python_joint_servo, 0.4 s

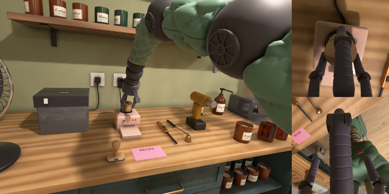R joints -20 20 11 82 -19 76 26, 528 -89 323, 0 0 -100, 0 -100 0, 102. L joints 4 52 9 55 -30 41 46, 791 259 114, 41 5 -91, 54 -82 20, 56. Torso joints 267. Camera 23 420 369, 91 -31 -26, -31 -95 7
right.servo_j([-0.350, 0.343, 0.186, 1.426, -0.340, 1.325, 0.456])
right.gripper.move(0.102)
left.servo_j([0.071, 0.904, 0.149, 0.961, -0.525, 0.714, 0.807])
left.gripper.move(0.056)
torso.move(0.267)

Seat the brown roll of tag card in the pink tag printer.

left.servo_j([0.071, 1.070, 0.046, 0.776, -0.431, 0.952, 0.701])
left.gripper.move(0.050)
